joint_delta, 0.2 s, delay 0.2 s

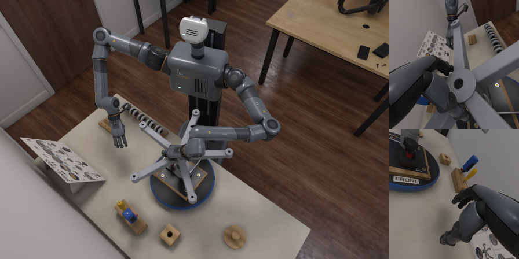R joints 108 112 -147 118 -68 14 146, 423 -317 203, 0 0 -100, 87 50 0, 77, tips 17 0 124, 28 93 125, 6 93 124, -17 94 121. L joints 59 60 -48 116 103 -69 -23, 491 47 338, -7 -1 -100, -5 100 0, 96, tips 17 11 122, 29 -103 124, 6 -106 125, -13 -41 67. Torso joints 612. Base. Camera 1021 329 1516, -50 -18 -84, -33 94 -1

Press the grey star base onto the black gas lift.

R500501500500499501500500t500500500i500500500m500500500r500500500 L398409625499414392516500t500501500i500498500m500500500r500500500 B500500500
